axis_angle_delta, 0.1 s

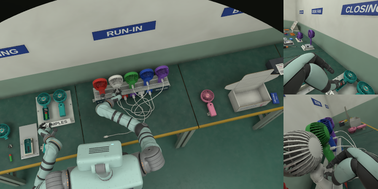R 584 -143 170, 91 -12 -39, -17 -98 -11, 0, tips 10 31 103, 14 51 105, 6 36 54. L 401 310 277, 78 -25 -58, -29 -96 1, 11, tips 13 -23 104, 13 -56 106, 5 -36 62. Base. Camera -224 -93 1894, 39 -11 -91, -22 -97 2

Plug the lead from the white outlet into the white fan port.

right position: 0.0 -0.1 0.0; rotation: -0.37 -0.66 0.65 0.2; gripper: 1.1; thumb: 0.3 -1.0 0.1; index: -0.1 0.7 0.0; middle: -0.1 0.0 0.6
left position: 0.2 0.0 -0.1; gripper: 1.1; thumb: 0.0 0.0 0.0; index: 0.0 0.0 -0.1; middle: 0.0 0.0 0.0
